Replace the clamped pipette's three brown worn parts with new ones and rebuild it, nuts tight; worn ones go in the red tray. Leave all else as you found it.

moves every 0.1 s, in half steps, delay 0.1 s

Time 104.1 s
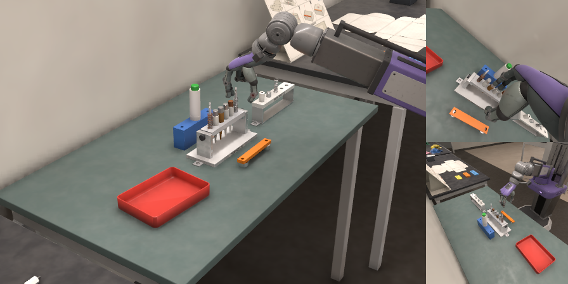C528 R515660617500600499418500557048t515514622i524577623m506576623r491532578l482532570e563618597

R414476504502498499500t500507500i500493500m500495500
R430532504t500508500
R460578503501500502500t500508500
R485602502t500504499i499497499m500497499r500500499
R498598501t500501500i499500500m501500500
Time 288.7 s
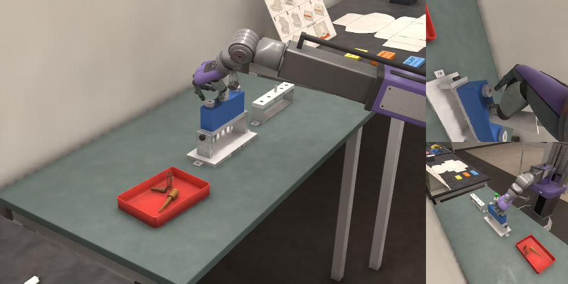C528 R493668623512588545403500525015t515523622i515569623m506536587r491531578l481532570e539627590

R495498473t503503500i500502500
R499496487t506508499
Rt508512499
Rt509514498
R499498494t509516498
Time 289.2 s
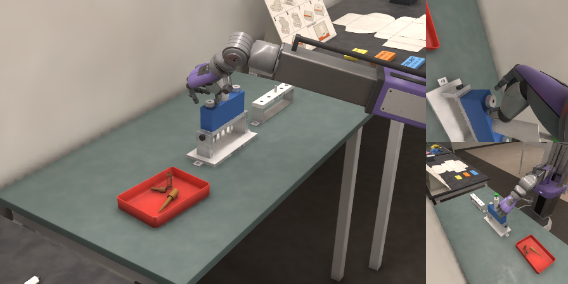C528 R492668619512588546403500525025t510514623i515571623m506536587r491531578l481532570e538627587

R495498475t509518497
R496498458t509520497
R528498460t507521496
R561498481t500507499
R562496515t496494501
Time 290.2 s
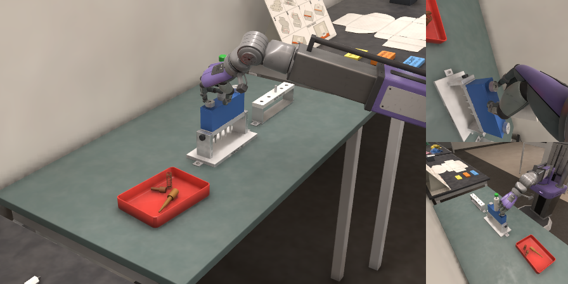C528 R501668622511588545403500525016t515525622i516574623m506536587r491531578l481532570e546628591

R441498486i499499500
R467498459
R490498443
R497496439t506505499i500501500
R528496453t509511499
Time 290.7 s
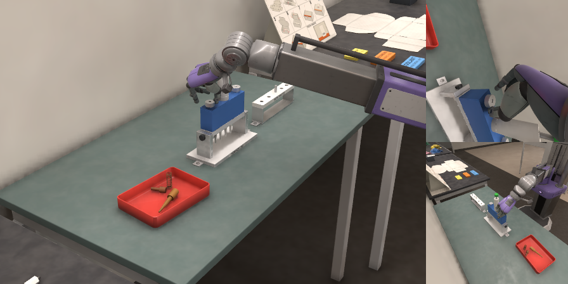C528 R492668618512588546403500525024t508515623i515570623m506536587r491531578l481532570e538628587

R560498479t505510498
R562498515t501502500
R536498542t499499500
R518498559
R514498571i499495499
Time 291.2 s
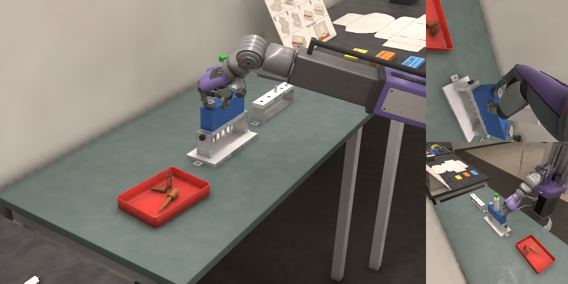C528 R500668613511589545403499524016t516525622i517576624m506536587r491531578l481532570e547628583

R482500557i498487499
R446500522i499489499
R443498485i499498500
R468496458i499501500
R488496444
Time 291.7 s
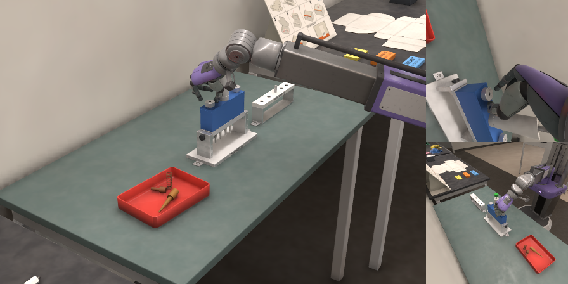C528 R493668622512588545403500525016t512522622i515569623m506536587r491531578l481532570e538627589

R497498439t507504500i500502500
R527498452t513509500
R559498477t509511499
R562496515t501503499
R538498541t498500500
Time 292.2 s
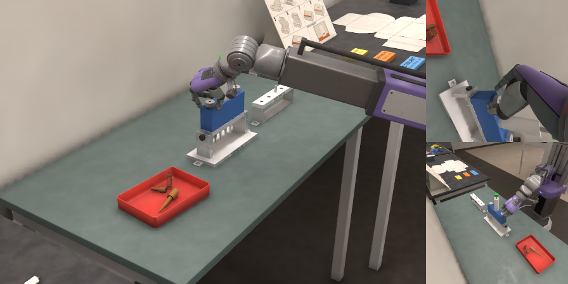C528 R499668612511588546403500525014t518525622i515571623m506536587r491531578l481532570e546628582

R518498559
R511500570i498493500
R481500555i498485500
R445500521i500490499
R444498484i500498500
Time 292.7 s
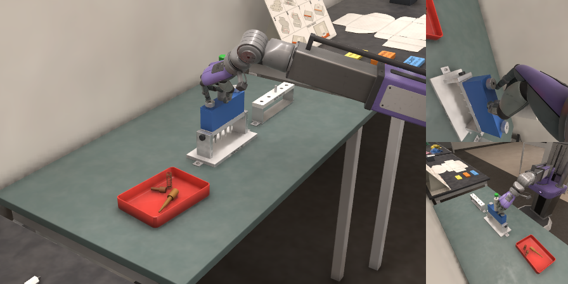C528 R498668624512588545403500525014t515524622i515570623m506536587r491531578l481532570e542627592

R467496459i500502500
R488496444
R496496438t507503500
R528498449t514508500
R559500477t511511499
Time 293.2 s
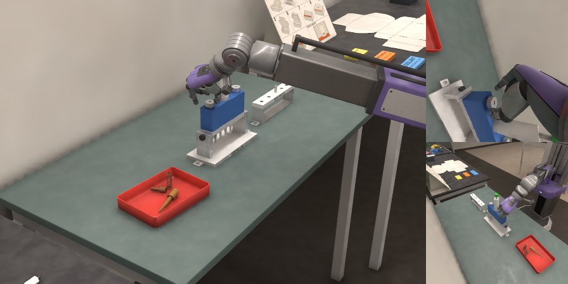C528 R492668613512588546403500525019t512520623i515571623m506536587r491531578l481532570e539627582

R560498516t502503499
R537496543t498500500
R519498561
R513500569i498495499
R482500557i498487499
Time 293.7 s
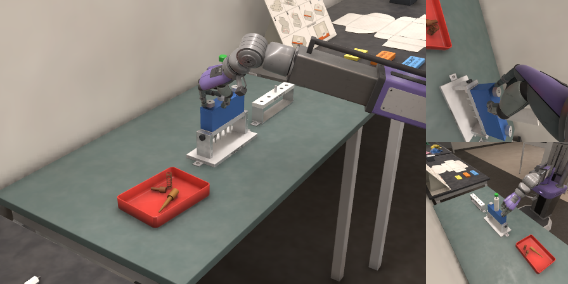C528 R501668618511588546403500524020t516524622i516582623m506536587r491531578l481532570e548627589

R446498522i499489499
R444498484i500498500
R469498463i500501501
R492498467
R498496480i500501500
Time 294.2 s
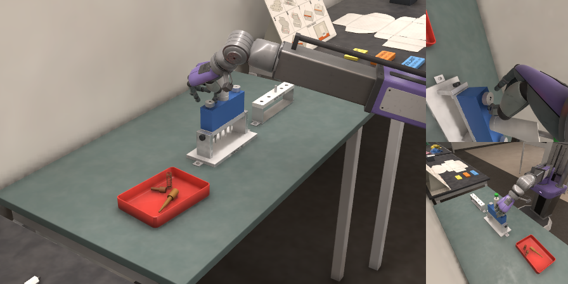C528 R492668620512588546403500525019t508520622i515570623m506536587r491531578l481532570e538627588

Rt511506499
Rt513508499
Rt515509499
R498498480t517511498
R494498457t518512498
R501496451499494503500t520514497
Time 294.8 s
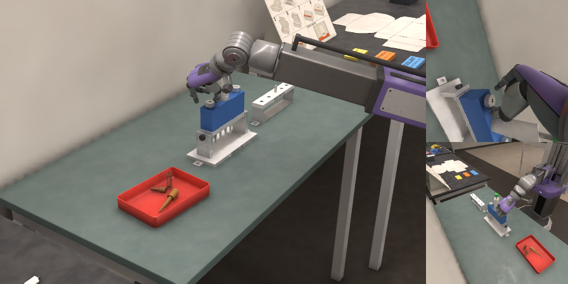C528 R492668618512588546403500524024t509515623i515571623m506536587r491531578l481532570e538628585

R522496473501478502500t511517496
R537498508500466500500t498502500
R533500532500460500500t492495502
R520500535500468500500t491493502
R509500520t494495501
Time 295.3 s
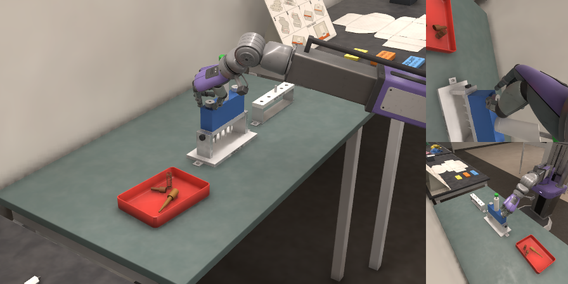C528 R496668616500588548400500501012t519527621i515571623m506536587r491531578l481532570e548628591

hold
hold
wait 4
Rt499503500i500493499
Rt499505500i500492499
Rt500505500i500496499
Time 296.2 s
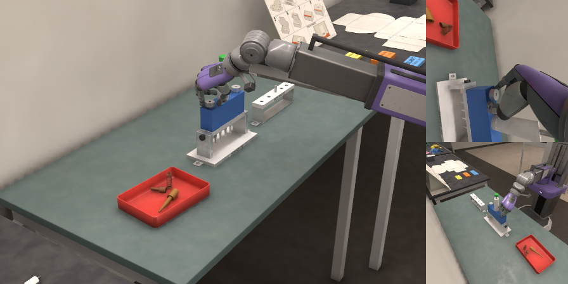C528 R497668618499588547400500498013t515525622i515568623m506536587r491531578l481532570e549628592

Rt500504500i500501500
Rt500504500
Ri500502500
Rt501506498i501493499m500500499
Rt502520492i503478495m500498496r500499496l501500497
Rt504533483i506464487l502499496
Rt505535481i507462485m500498496r501499496
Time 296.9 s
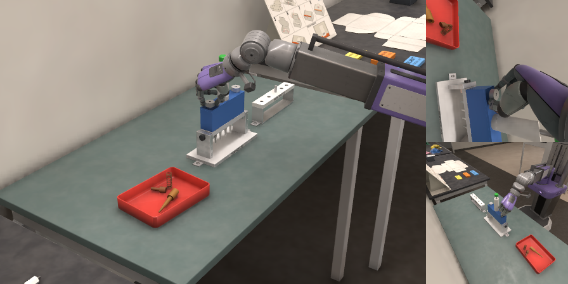C528 R497668618499588547400500498005t515531621i515567623m506535585r491531576l482532569e549628592

R503496501498504501500t506536481i507462484m500498496r501499496l502500496
R503496501500512500500m500498496r500499496l502500496
R500496500500520500500m500499496r500499496
R500496500500522500500m500499496r500499496l501499496
R501496497500522500500m500499496r500499496l500499496
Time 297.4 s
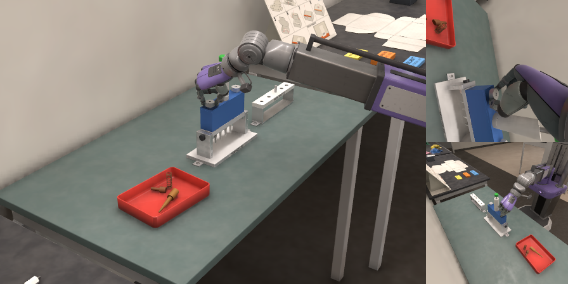C528 R497668618504588547400500509003t514532621i515566623m506533579r492529571l484531562e547628590

R501496497500522500500m500499496r500499496
R499496498500524500500t507536480m501499496r500499496l500500497
R500496500500522500500m501499496r500500496
R501496497500522500500
R501496497500522500500t509536480i506464485m500500497
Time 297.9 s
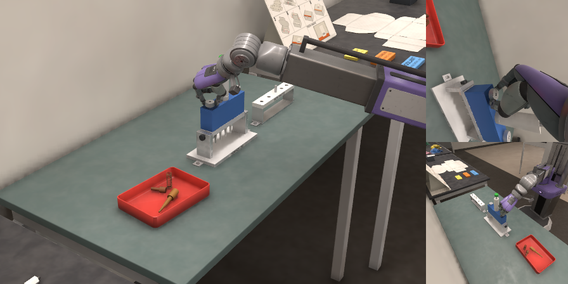C528 R497668618512588545403500526002t512532621i516565622m507532573r492528566l483530557e543628587

R501496497500524500500r500501498
R501496497500524500500
R501496497500518500500
R501496497500510500500t512536480m500501499r499500498
hold
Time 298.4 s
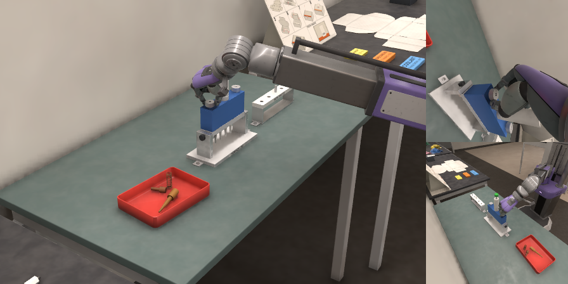C528 R496669618519588543409499542002t511532621i517565623m507532571r492529565l483531557e538628584

hold
R503498501500500500500t513537479
hold
hold
hold
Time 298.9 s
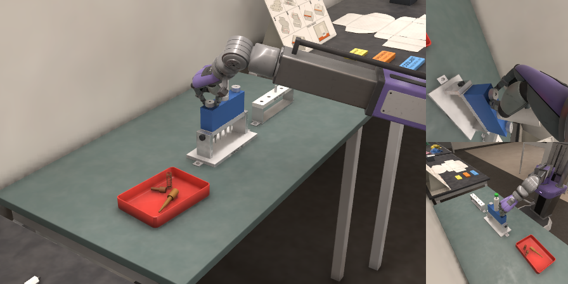C528 R496669618519588543409499542003t512532622i517565623m507533570r492529564l483531557e538628584

R503498501500500500500
hold
Rt513537478i505466485
hold
hold
Rt510534480i506469487
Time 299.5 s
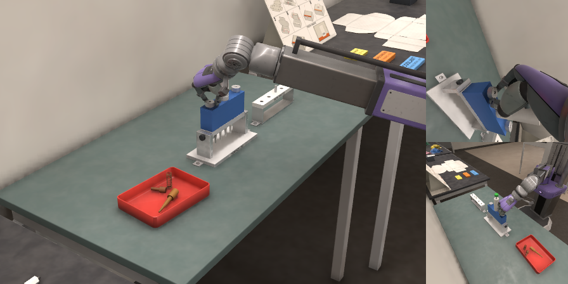C528 R497669620519588543409499543000t515534620i516562622m507533570r492529564l483531557e538628585

hold
Rt507523489i504480493r500500499
Rt502506498i501495499r500500499
Rt500499500i500499500r499500500l499500500
Ri499499500r499500500l499500500
Rt502500499i500499499r500500499l501500500
Rt502501499i500499499r501500500l501500500
Rt503499499i500501499
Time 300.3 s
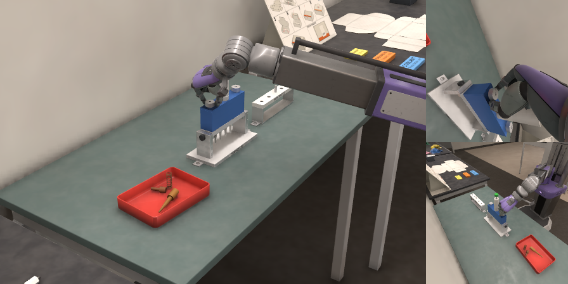C528 R497669619519588543409499542006t513529621i515566622m507533570r492528564l482530556e538628584

Rt503493500i500508501m500500505r500500503l500500502
Rt503486500i500516501m500501506l500501508
Rt501485501i500517501m499502511r499502509l500500506
Rt500491501i500509500m499501505l500501509
Rt499497501i500502500m499502509r500501504l500501505
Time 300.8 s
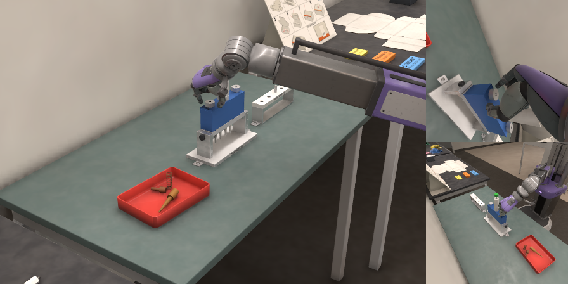C528 R496669618519588543409499542028t516515621i515583623m507534579r492529571l482531562e538628584

Ri499498500m500501506r500501503l500502505
Ri500497500m500501505r500501503l500501502
Rt500501500i500497500m500501503l500501502
Rr500501502l500501502
Rm500501501l500500503
Rl500500501
Rl500500501
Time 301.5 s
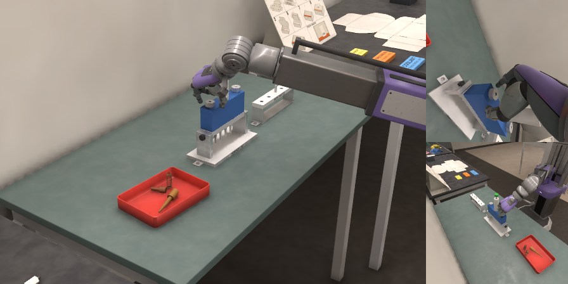C528 R496669618519588543409499542028t515515622i515580623m506536587r492532578l482532570e538628584

Rl501500501
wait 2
R503490498
R505468493499502498500
R516450479
R540448453
R562456429
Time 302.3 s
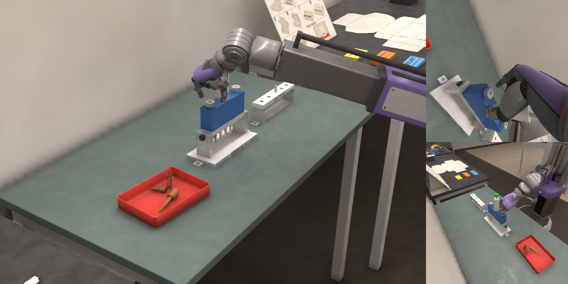C528 R500661614520588543410500543028t515515622i515580623m506536587r492532578l482532570e541622580

R572466418
R570476422
R557486439
R538492459
R518496480
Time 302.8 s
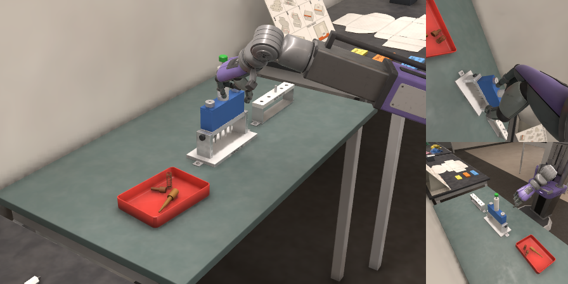C528 R514656597519588543410499543028t515515622i515580623m506536587r492532578l482532570e555618565

hold
hold
R503498501
R503498501
hold
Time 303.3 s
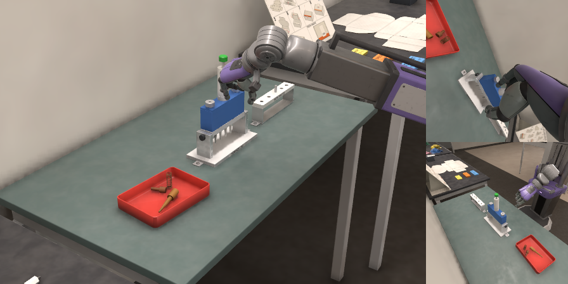C528 R515656596520588543410500543028t515515622i515580623m506536587r492532578l482532570e555618565

hold
hold
hold
hold
hold
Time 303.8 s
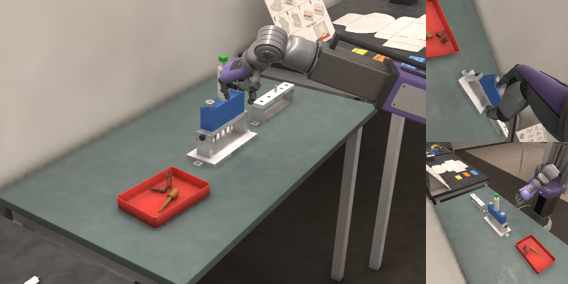C528 R515656596520588543410500543028t515515622i515580623m506536587r492532578l482532570e555618565

done
